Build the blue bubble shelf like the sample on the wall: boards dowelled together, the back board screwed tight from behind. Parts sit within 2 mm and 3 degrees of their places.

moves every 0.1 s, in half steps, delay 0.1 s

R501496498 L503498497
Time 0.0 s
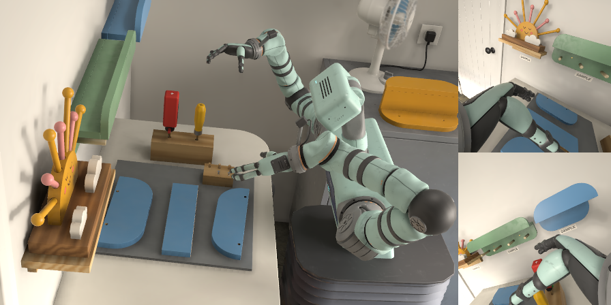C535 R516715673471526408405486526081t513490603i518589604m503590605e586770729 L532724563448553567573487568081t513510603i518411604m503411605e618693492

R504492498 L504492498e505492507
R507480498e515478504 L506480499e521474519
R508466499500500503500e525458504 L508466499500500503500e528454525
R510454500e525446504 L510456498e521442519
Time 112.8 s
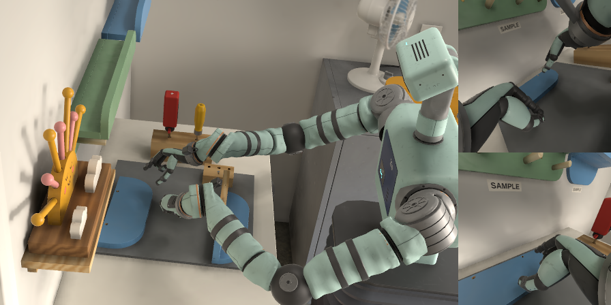C535 R469767595444574463445500583034t513513604i513583606m505537562e568747633 L491772566516590541593500463000t512469603i516460605m505463557e556744485

R436542526t500501500 L504512521496506502500
R451530520 L504510514497504500500
R469518513t500501500 L504504508498504499500i500499500
R488506506t500498500i499500500
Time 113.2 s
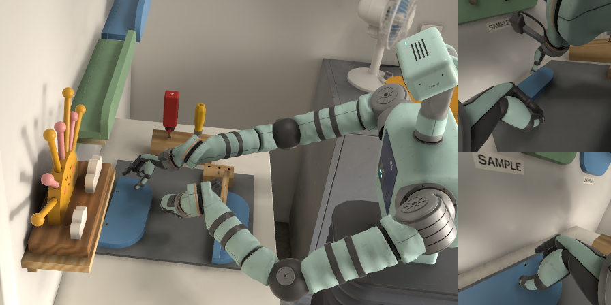C535 R457775600444574463445500583034t513514604i513584606m505537562e563741627 L491774569518591539591500459000t512469603i516460605m505463557e555743489

Rt500503500i500495501m500500499 L503498500
Rt500501500i500498500m500500501
Ri500498499m500500501
Rt500501500i500499499
Ri500497499
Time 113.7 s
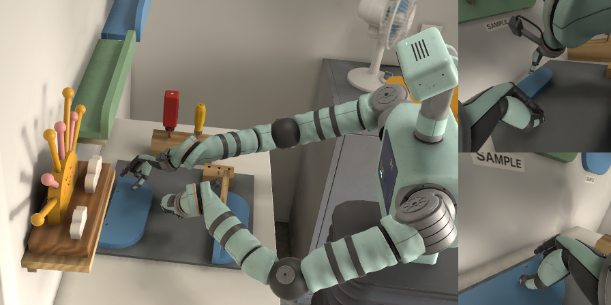C535 R457775600444574463445500583031t513515604i513580606m505537563e563741627 L491775570518591538591500459000t512469603i516460605m505463557e555743489

Rt500502500i500495500m500500499
Rt500502500i500495500
Rt500502500i500494500
Rt500502500i500495500 B504500500
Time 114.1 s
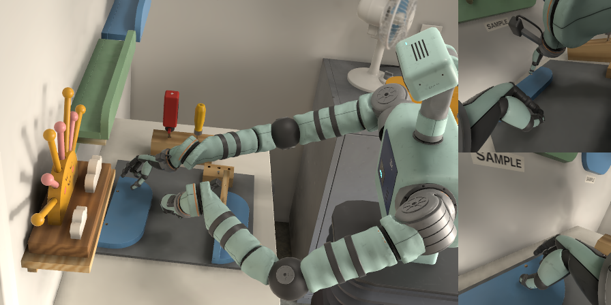C535 R457775600444574463445500583026t513517604i513574605m505537562e563741627 L491775570518591538591500459000t512469603i516460605m505463557e555743489

Rt500502500i500495500 B515500500
Rt500503500i500495500 B528500500
Ri500495500 L492504501500500500500 B535500500
Rt500503500i500495500 L489504501 B532500500
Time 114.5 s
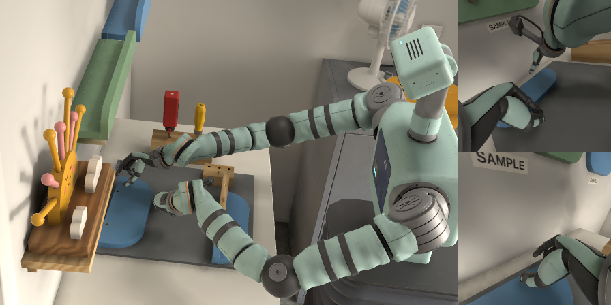C535 R447774601444574463445500583020t513519604i513568605m505537562e552740627 L481774570517591539591500459000t512469603i516460605m505463557e545743490

Rt500503500i500495500 B521500500
Rt500503500i500495500
Rt500504500i500495500
Ri500495500
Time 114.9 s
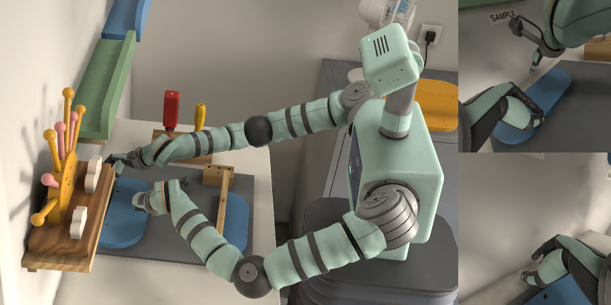C535 R441775601444574463445500583014t513522605i513562605m505537562e548742629 L475774571517591538591500459000t512469603i516460605m505463557e540744489

Rt500504500i500495500
Ri500495500
Rt500504500i500495500
Rt500504500i500495500
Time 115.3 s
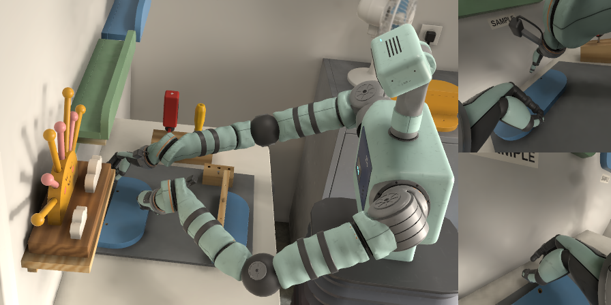C535 R441775601444574463445500583008t513526605i513557605m505537562e547741628 L475775571518591539591500459000t512469603i516460605m505463557e540743491

Rt500504500i500495500
Rt499504500i500495500 Li500499500
Rt499504500i500495500
Rt499504500i500495500
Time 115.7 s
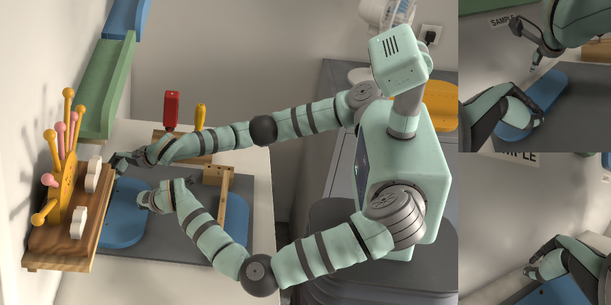C535 R441774601444574463445500583000t513531605i513551606m505537562e547741628 L476774571517591538591500459000t512469603i516460605m505463557e540743490

Rt500505500i501495500
Rt500505500i501494500
R504502498i501494500 L503504500
R508516499t500502499i500497499 L506516499
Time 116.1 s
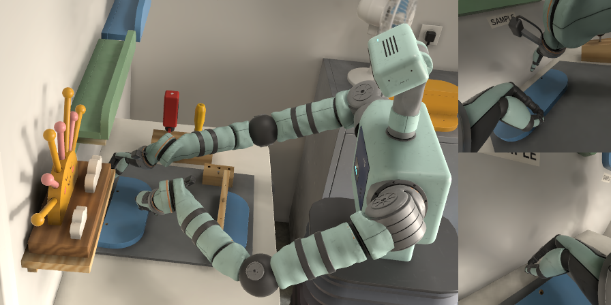C535 R441775601444574463445500583000t513535605i514546606m505537562e547741628 L475775571517591539591500459000t512469603i516460605m505463557e540744490

R510530500t501507497i501492497m500500499 L507530501
R508540499t501506498i501494498m500500498 L506542502
R507542501 L504542501
R506534499t500504500i500499500 L503534500
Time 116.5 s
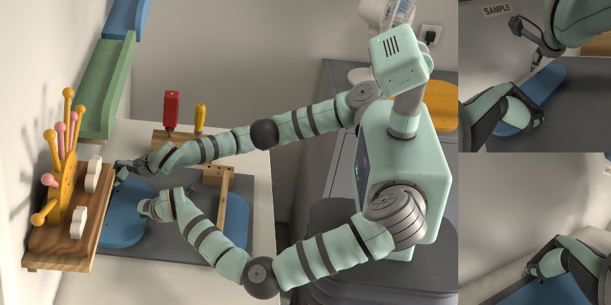C535 R442784601444574463445500583000t512534605i514542605m505537560e549744626 L476784571518591538591500459000t512469603i516460605m505463557e542747492

R510520500501498498500t500503499i500501500 L498522499
R526504503505494494500i500499500m500500501 L493506497500498500500
R541498510509490489500t499504498i500497499 L492498491502494501500
R547496515513484484500 L497496485503488500500
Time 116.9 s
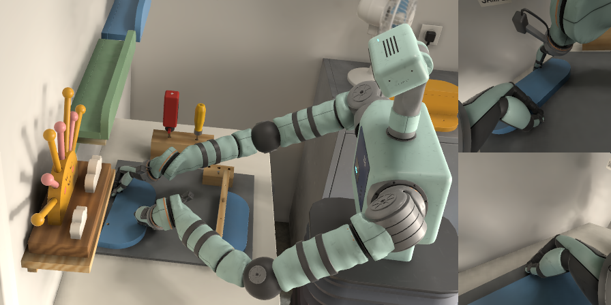C535 R447787602449578463441500581000t513534605i514543606m505536561e551747630 L474787570517590539592500461000t512469603i516460605m505463557e542748492

R552496516516480480500t500505498i501496498m500500499e514504547 L502496478503484500500
R554496513519478479500t499505498i501495498m500500498e512498546 L502496476503484500500i500498500
R554494510519478479500 L502498478503484500500i500498500
R555496508519478479500m500500498 L501498483503486500500i500498500
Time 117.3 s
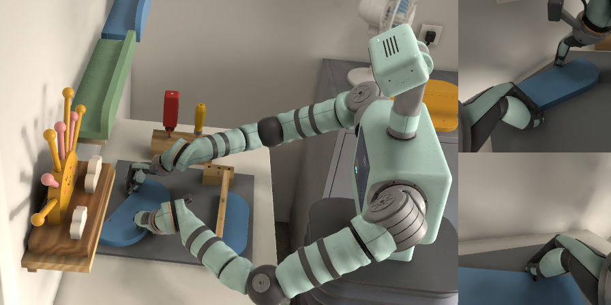C535 R459787605467589468429499571000t513536604i514544606m505537559e555748640 L474787565512589543596501472000t512469603i516461604m505463557e545751488

R556496504521476481500t500503499m500500498 L498498486503486500500i500498500
R557496499519474482500i501495499 L495496491503484500500i500498500
R559496496520474485500 L493496492504484498500i500498500
R561496495518474487500 L494496495504484498500i500498500
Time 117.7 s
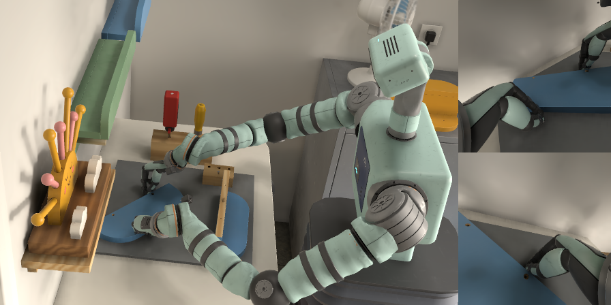C535 R472787606484596478417499556000t513536604i514545606m505537558e559749647 L473787563508588547599500483000t512469603i516461604m505463557e546752487

R554496490517472488500i501495498 L490498500503484500500
R547496483515470491500t500503498i501496498e507492521 L485498503503486500500i500498500
R541496481513468493500t500503498 L479498507503486500500
R536496480513468493500t500503498 L477498510504484501500i500497500
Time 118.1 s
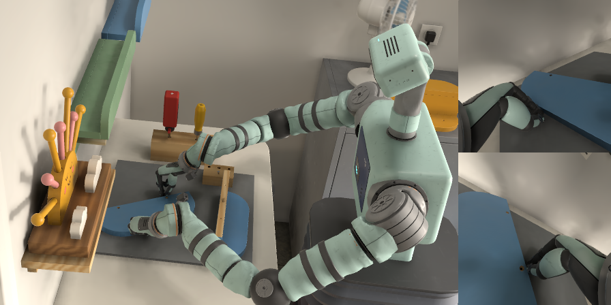C535 R482787603495599487406499535000t512534604i515542605m505537558e561748652 L469787564503587549600500495000t512469603i516461604m505463557e546753490

R533498478512468494500i500499499 L476496511504484501500i500497500
R530498473510466498500 L476496514504484501500i500497500
R527496473506466499500 L478496515504486501500i500498500
R524496473504466498500t501506498i500497499 L480498515504486501500i500498500
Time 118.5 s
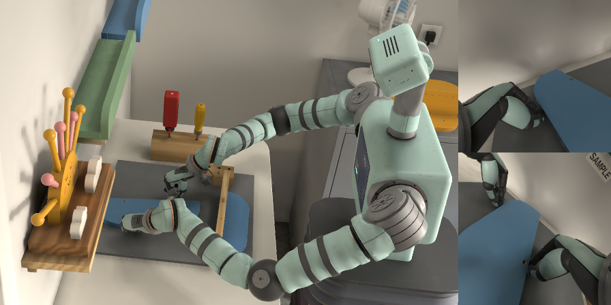C535 R489787598499600494401499510000t512534604i515542605m505537558e562747655 L463787567497585552600500506000t512469603i516460605m505463557e544751497

R521496473500466497500t501510497i501494497m500500499 L481496518504484501500i500498500
R518496478491466498500t501511497i501492497m500500498 L482496519506484502500i500498500
R514498483486468499500t502512496i502491496m500500497 L485498519506486502500t501495499i500500499
R513498484484468497500t501509498i500495498 L487496523506486502500t502491497i501505497m500500499
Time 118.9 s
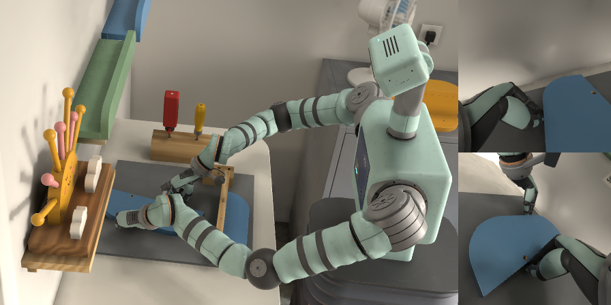C535 R493787593502599490401501484000t511534604i516540605m505537556e564746658 L458787571490583555598500517000t511468603i516460605m505463557e544750504

R511496483485468496500t502507499i499497499m500501500 L488496524506484502500t502488497i501507497m500500498
R511496480485468496500i498499499m500500502 L491498524506484502500i500507497m500500497
R508496481488468496500t502503500i499503501m500500504 L492496522506486502500
R505498478487468494500m500500505 L491496518506488502500i499508496m500500498
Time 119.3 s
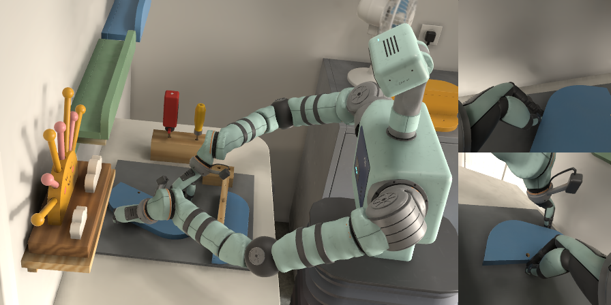C535 R495787589509598481408501460000t511534605i514542605m505537557e564744660 L455787576483580557596500528000t509465603i516462604m505463555e543748511

R504498475487468494500t501502499m500500504 L488490511503490503500i500506497m500499498
R503498477488468493500t501504498i500498499 L493478502t505491498i500505498
R507488482489472494500t501504498 L498470496
R512472492493484497500t501506498i501495498m500500499 L499468494t505490497i500508496
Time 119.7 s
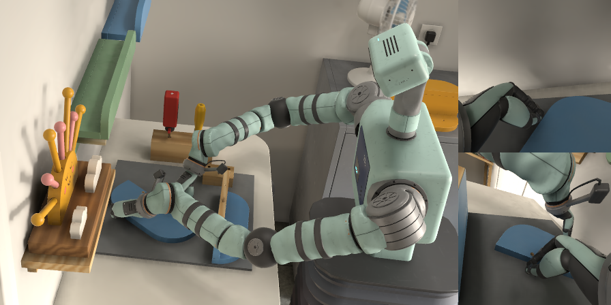C535 R496786585519595475420500440000t512535604i514543605m505537561e561743658 L453784578480579558595500533000t509464603i516460605m505462553e543746514

R512460502497492497500m500500498 L504470495t505493498i500506497
R507460503i501496499 L504476498m500500501
R504470501t501504499m500500498 L503484497t504494498m500499500
Lt504499500i500502500m500500501
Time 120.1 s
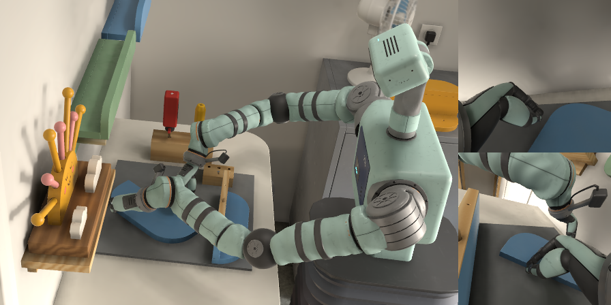C535 R497779585521594474422500437000t512536604i515544606m505537559e561739660 L453779578480579558595500533000t509464603i516460604m505462553e542746513

Lm500501502
Rt501504498 Li500502500m500501503
Lt503499499
R497494500502504501500 L509494492500504500500m500500502
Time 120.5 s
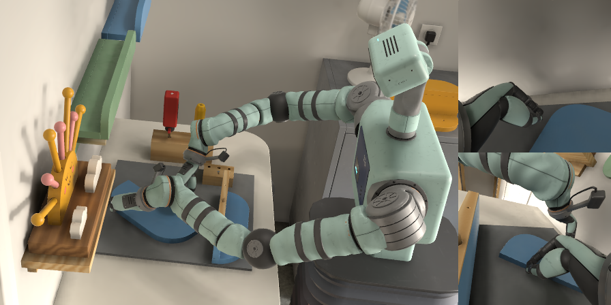C535 R497779585521594474422500437000t511535604i515544606m505537558e561739660 L452779578480579558595500533000t509465604i516459605m505463556e542746513

R488494503500512500500 L520492478498512499500i500501499
R477492507500522500500 L533490465496522499500m500500501e502518440
R465490508499530502500 L544488451494532501500
R460490512499534502500 L551488443494536498500
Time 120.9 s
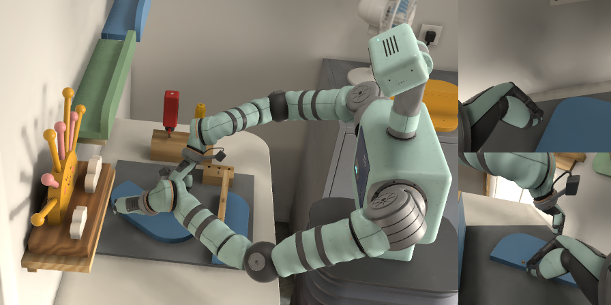C535 R492778587517594471413500450000t511535604i515544606m505537558e560738659 L459778571489581557598501518000t509466603i516461604m505463557e543750500

R459490513500534500500t501503499 L552486442494538498500
R459490513500534500500i501497499 L553488453494540498500
R459492513500534500500 L554492477496540499500t502498499
R460492512499534502500 L552498506497538500500i501499500
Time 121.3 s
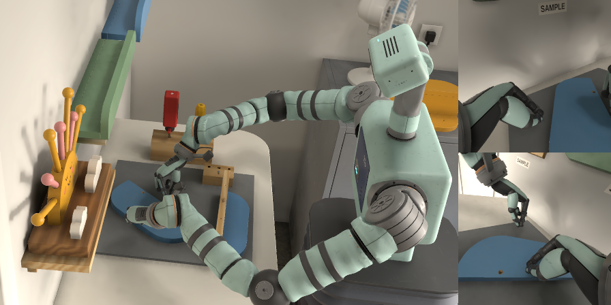C535 R482776589509594467403500474000t511535604i515543606m505537558e558737657 L471776561505584555599501489000t509467603i516461604m505463557e546752485

R458492510499536502500 L549502534498538499500
R452496500494534501500 L548504552500538497500i501498500
R443502482489532501500 L549504557501538498500
R438508466485530503500 L550504556500538500500
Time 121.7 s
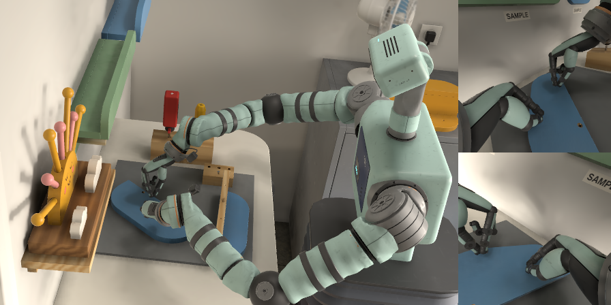C535 R470776589500592461400500500000t512535604i516543606m505537558e553738650 L482777571521584550592500461000t509467603i517461604m505463557e545751487

R434508457482530503500 L550504556500538500500
R437512457482528503500 L549508554500538500500
R445524463485524503500 L545516549500534500500
R460534473488518503500 L536526539501526498500
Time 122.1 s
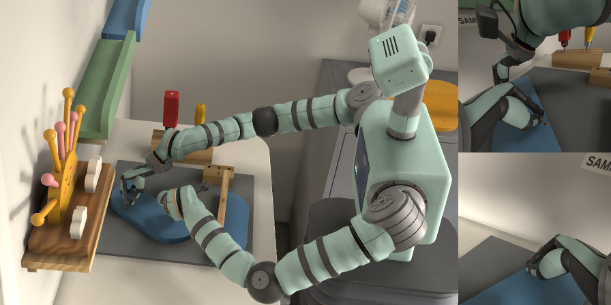C535 R455780580490586450402501520000t512535604i516543606m505537558e548739634 L492781583534584542578500437000t509467603i517461604m505463557e544751494

R481538485495510503500 L519536521
R497532500 L504534501500504500500
R506514518 L495516481
R507502533t500504498i500496498 L487502462
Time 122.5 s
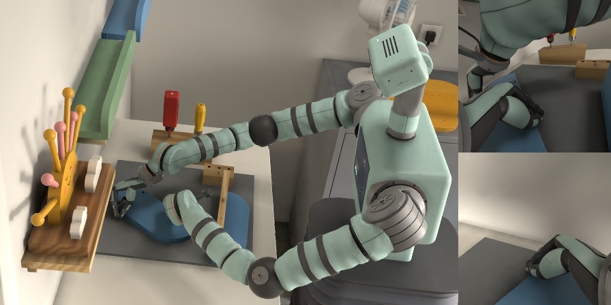C535 R453787580487585449403500524000t514536604i516544606m505537558e548741630 L494787584537584540574500432000t511467603i517461604m505463557e545753497

R500500548500500500500t499507497i501491496m500500499 L481500447t500498499i500498500
R496500556t499508496i501489495m500500497e502492527 L476500440t500495498i501501499
R501500557t500506497i501493497e507494533 L469500439t500495498i501502499m500500498
R507498555t499501499i499498499e511498534 L463498444t500493498i500504498
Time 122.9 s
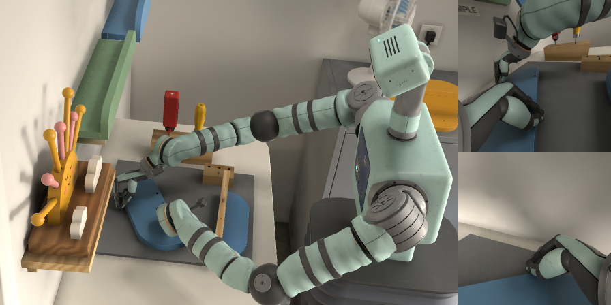C535 R452787591487585449403500525000t513537603i517544605m505537556e549740636 L489787572537584540574500433000t511467603i518461604m505463557e545752491

R511494550500500500500t499500500 L462494452t502491497i500507496m500500498
R508482537t499500500m500500501 L473484463t503491497i500505497m500500498
R506464518 L493466479t503492498i499505497
R502456504m500500502 L506454492t503492498i498503498m500499498
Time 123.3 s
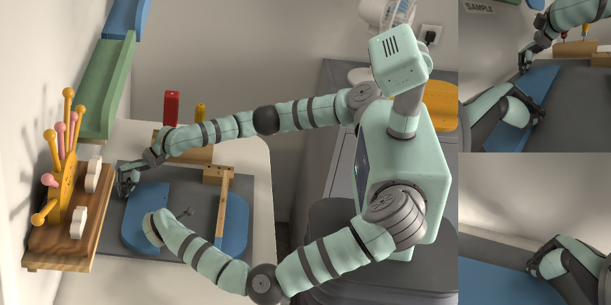C535 R453784599487585449403500525000t511536603i515544605m505537556e551740643 L483784565537584540574500433000t510463602i519465603m505463554e543749488

R503460500 L507460498i497502499
R504472498 L503472500t503494499i497503499
R503486500 L503486500i498505498
L503494500
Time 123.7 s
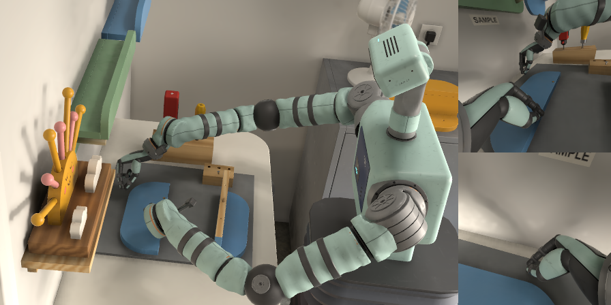C535 R453778599487585449403500525000t511536603i515544605m505537557e550738644 L484778565537584540574500433000t508461602i516462604m505462553e543747486

Lt504501501i499500500
Lt503504501i498496501m500501503
Lt503504501m500501505
Lm500501506
Lt504500500i500497501
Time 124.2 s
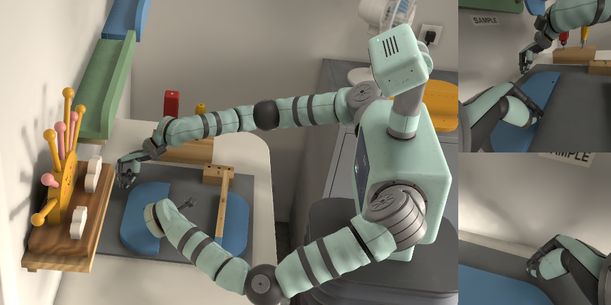C535 R453778599487585449403500525000t511536603i515544605m505537557e550738644 L484778565537584540574500433000t507464603i516463604m505463556e543747486

Li501497501
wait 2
Rt501502499 Lt503500500m500500499
hold
Li501497501
hold
Lm500500499
Rt500494501i499504501m500500505
R506496502499502502500t500485501i499513501 L498496496502492501500t502507502i500491503m500501500
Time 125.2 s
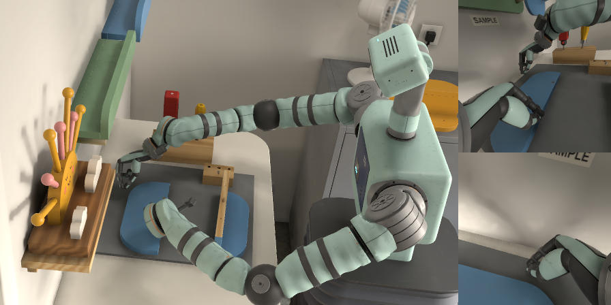C535 R453778599487585449403500525000t512535603i515545605m505537558e550738644 L484778565537584540574500433000t508463602i517463604m505463558e543747486

R509494508496504502500t500481501i498518501m500500505 L492496491503484500500t501523503i499476505m500500503
R512494514494504501500t500480500i498520500 L486494486506476499500t502536502i500461504m500500504
R515494517493506502500t501481500i499519499 L483494483506470499500t502533500i500463500m500500504
R513494518495508503500t500482500i499518499 L482494481506468499500i498476498
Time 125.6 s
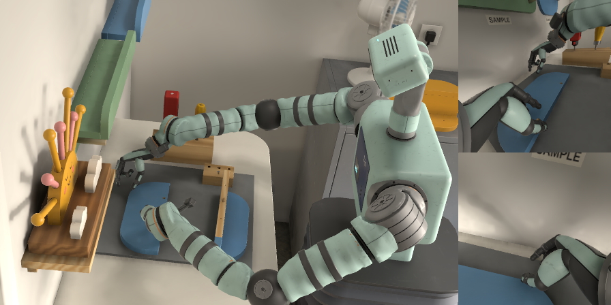C535 R455778602484583446404500528025t512514604i513566606m505537563e553739648 L480778562529582549584501446032t510492605i517431609m505463561e545749483

R513494518495506503500t501485500i500514499 L482494481507466501500i497489497
R513494518493506502500i500509500 L481494482508466499500t501503500i497495498
R515494520493506502500 L481494482507466498500i498496498
R515494520493506502500i500501500 L481496482506466499500i499497498
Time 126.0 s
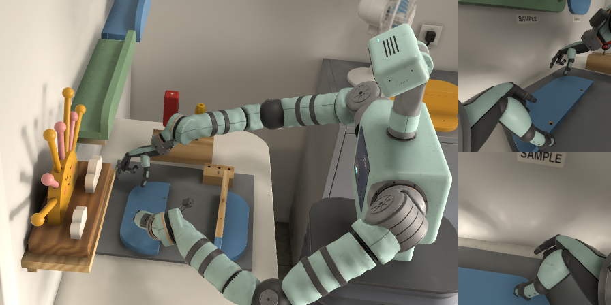C535 R457777606479580443406499533046t513499604i513580606m505537563e557741653 L475777558516579559595503470045t511502604i514424607m505464562e548751479

R515496520493506502500 L481494482507468501500t501499500i500497498
R513494518493508502500t500501501i500499500 L481494482506468499500i499497498
R513494518495508503500 L481494482506466499500t501499500i499497498
R513494518495506503500 L483494483506466499500i499497498
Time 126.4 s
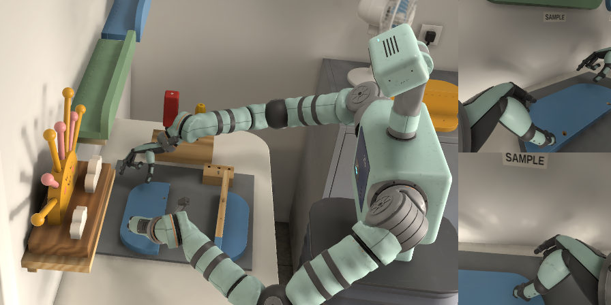C535 R459776610475576441408499538046t513499604i513579606m505537563e561743657 L470776555501576565600503495044t512501604i513424607m505464562e550755479

R515494517493506502500 L483496483506466499500i500497498
R513494518493506502500 L483496483506466499500i500497498
R515496520493506502500 L483494483507466501500i500496498
R515496517493506502500 L481496485506468499500i500496498
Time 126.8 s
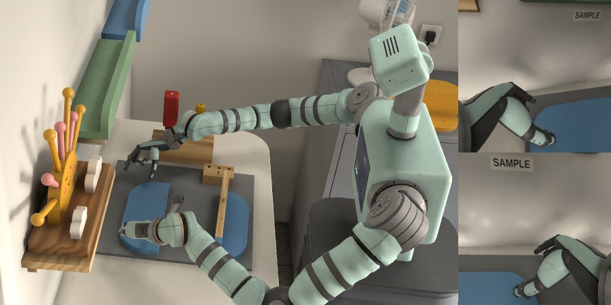C535 R462776615471573438410500543045t513500605i513579606m505537563e565745660 L465776551484573567598502521044t512501604i513425607m505464562e553759482

R512500514495506503500 L484496487506472499500i500496498
R508504509496504502500 L489502488504478501500i500496498
R505506504 L493510492503484500500i500497498
R503504500 L498508496500490500500i500497498
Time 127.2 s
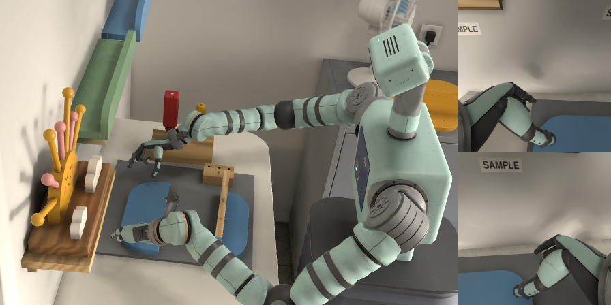C535 R463777617468570437411500545045t513500605i513579606m505537563e568747661 L461777549474571565593500537044t512501604i513425607m505464562e555762487

R503500500 L500500497500496500500i500497498
Li500496498
Li500496498
Li500496498
Li500496498 B493500500
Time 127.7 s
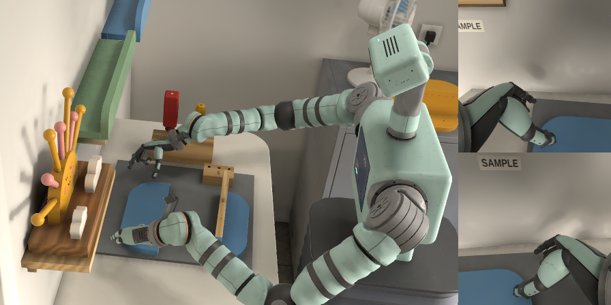C535 R463777617468571437411500545045t513500605i513579606m505537563e568747661 L461777548472571565592500539044t512501604i513425607m505464562e555762487

Li500496498 B479500500
Li500496498 B467500500
Li500497498 B465500500
Li500497498 B473500500
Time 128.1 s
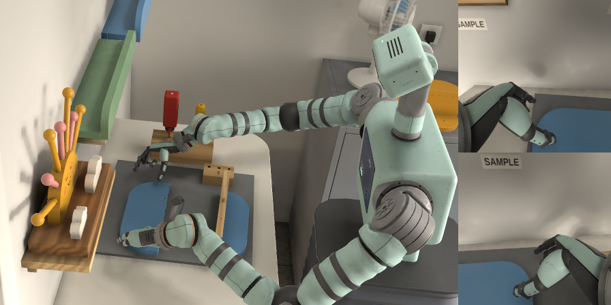C535 R473778616468571437411500545045t513500605i513579606m505537563e580747661 L470778548473571565592500539044t512501604i513424607m505464562e567762486

Li500497498
Li500496498
Li500496498
Li500496498
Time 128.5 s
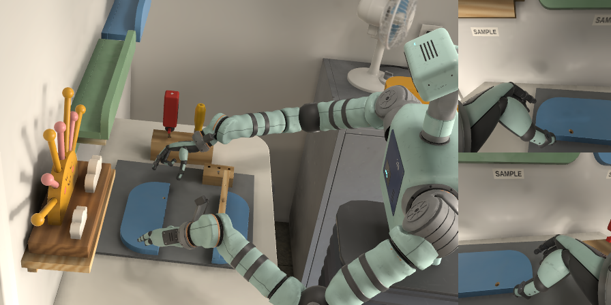C535 R479777616468570437411500545045t513500605i513579606m505537563e582747660 L476777547472571565592500539044t512501604i513425607m505464562e569762487

Li500496498
Li500497498
Li500497498
Li500497498
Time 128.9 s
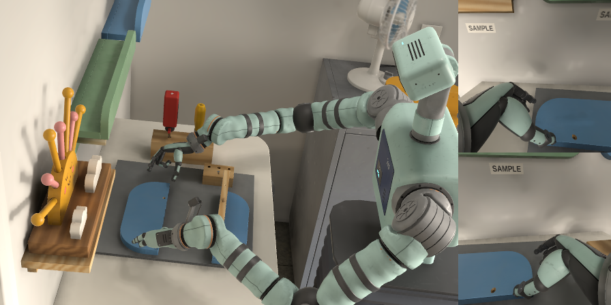C535 R479777616468570437411500545045t513500605i513579606m505537563e583747660 L476777547472571565592500539044t512501604i513425607m505464562e570762486

Li500496498
Li500496498
R501500498 L501500498i500496498
R503510497 L503512497i500496498
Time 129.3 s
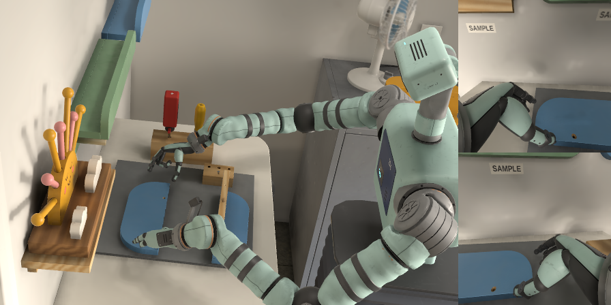C535 R478778616468571437411500545045t513500605i513579606m505537563e582747660 L475778547473571565592500539044t512501604i513425607m505464562e570762486

R501524496 L501526498i500496498
R500532497 L500530500i500496498
R500532500 L498530499i500497498
R501526498 L501526498i500497498
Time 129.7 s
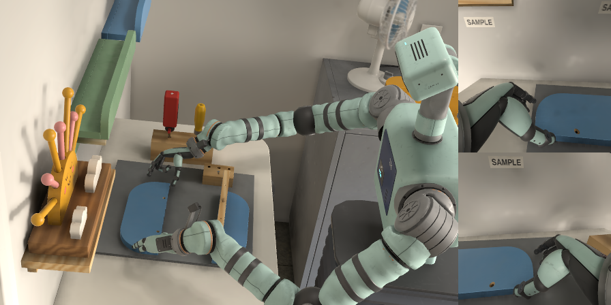C535 R477784616468570437411500545045t513500605i513579606m505537563e582749658 L475784547473571565592500539044t513501604i513425607m505464562e571763487

R503518497 L503520500i500497498
R503508497 Li500496498
L503500500i500496498
Li500496498
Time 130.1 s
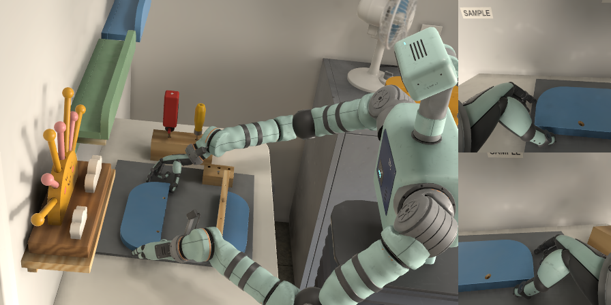C535 R477788615468570437411500545045t513500605i513579606m505537563e582750657 L475788548472571565592500539044t513501604i513425607m505464562e571763488

Li500496498
R501496498 L502496501i500496498
R499498492 L498498506t500487501i500503500m500500499
R497500485 L497500513t501474499i501517500m500500497
R496500479 L498500519t500501500i500494498m500500501
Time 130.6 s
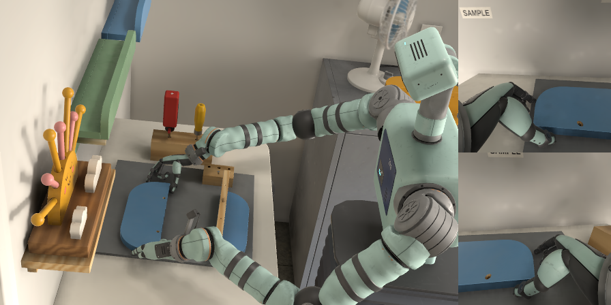C535 R477788614468570437411500545045t513500605i513579606m505537563e582751655 L474788549472571565592500539039t513497605i513427608m505464562e571763489

R497498475 L498500524t499497500i500495499m500500501
R497498472500500500500t500506500i501491501m500500499 L500502528t499502500i500492499m500499500
R498500473i502488502m500500499 L500500526t500498500m500500498
R500500477t501505501 L501500521
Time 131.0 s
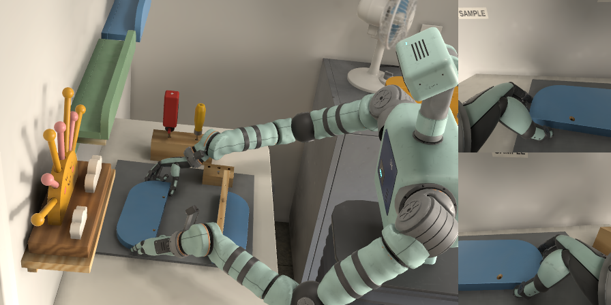C535 R476787611467571438411500546049t512500605i510586604m505537561e581752653 L474788552472571564592500540038t513492605i510419606m505463561e570763493

R501498480m500500499 L502498517t500499500m500500499
R501494483t501504501 L503492515m500500499
R503484484m500500499 L504484514t499509500i504506501m500500503
R503470484i505484503 L504470514i505507501m500501504
